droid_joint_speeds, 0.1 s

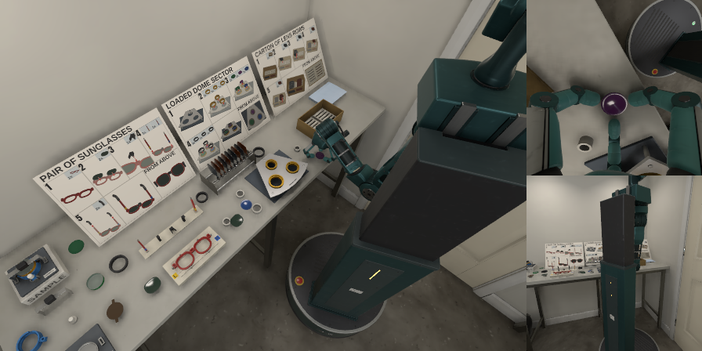R joints -66 3 121 -37 -102 -130, 271 266 1, 0 0 -100, -100 -1 0, 45, tips 0 -31 137, 26 15 136, -26 15 136. Torso joints 677. Base. Camera -548 277 965, 55 16 -82, 30 -95 2

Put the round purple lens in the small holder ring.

[0.00, 0.00, 0.00, 0.00, 0.00, 0.00, 0.70, 0.000, 0.000, 0.000, 0.000, 0.000, 0.000, 0.000, 0.000, 0.000, 0.000, 0.000, 0.000, 0.00]
